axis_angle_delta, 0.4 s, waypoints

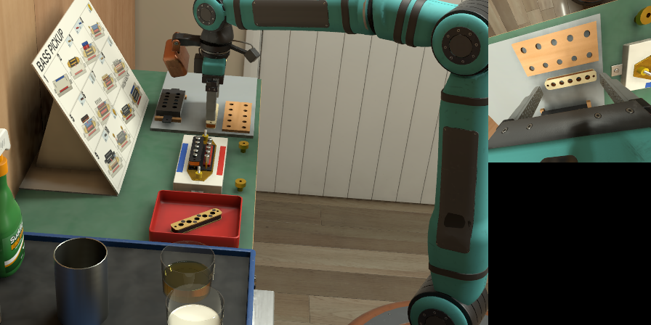R 611 -283 45, 0 0 -100, -5 100 0, 110. Camera 448 1371 858, 4 -86 -50, -99 -9 7

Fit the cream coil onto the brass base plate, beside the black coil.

position: 0.0 0.3 -0.4; rotation: -0.11 0.95 -0.28 0.4
